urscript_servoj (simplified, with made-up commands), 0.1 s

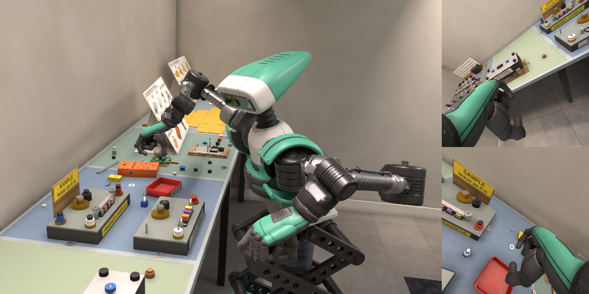R joints 141 46 -99 129 81 -97 105, 472 -122 138, 1 1 -100, 90 -44 0, 19, tips 16 21 107, 17 67 107, 6 44 74, -10 41 66, -21 40 60. L joints 96 136 -63 105 125 -75 -36, 283 580 167, 1 0 -100, -99 16 -1, 23, tips 16 -20 107, 17 -73 108, 6 -43 74, -10 -40 66, -22 -39 60. Torso joints 115. Base. Camera 545 1279 663, -21 -92 -33, -98 20 5
right: servoj([2.4619, 0.8049, -1.7318, 2.2441, 1.4136, -1.6965, 1.8271])
right: rq_move(204)
right: set_thumb([0.016, 0.021, 0.107])
right: set_index([0.017, 0.067, 0.107])
right: set_middle([0.006, 0.044, 0.074])
right: set_ring([-0.010, 0.041, 0.066])
right: set_little([-0.021, 0.040, 0.060])
left: servoj([1.6833, 2.3691, -1.0977, 1.8333, 2.1834, -1.3079, -0.6280])
left: rq_move(193)
left: set_thumb([0.016, -0.020, 0.107])
left: set_index([0.017, -0.073, 0.108])
left: set_middle([0.006, -0.043, 0.074])
left: set_ring([-0.010, -0.040, 0.066])
left: set_little([-0.022, -0.039, 0.060])
set_torso([0.115])
set_base([0.000, 0.000, 0.0000])

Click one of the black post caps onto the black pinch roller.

right: servoj([2.4779, 1.0060, -1.7928, 2.2284, 1.3401, -1.6631, 1.6419])
right: rq_move(224)
right: set_thumb([0.017, 0.028, 0.105])
right: set_index([0.018, 0.061, 0.105])
right: set_ring([-0.010, 0.041, 0.065])
right: set_little([-0.021, 0.040, 0.059])
left: servoj([1.6825, 2.3688, -1.0957, 1.8331, 2.1830, -1.3087, -0.6274])
left: rq_move(194)
left: set_index([0.016, -0.074, 0.108])
left: set_middle([0.006, -0.044, 0.074])
left: set_little([-0.021, -0.039, 0.060])
set_base([0.000, 0.000, -0.0002])
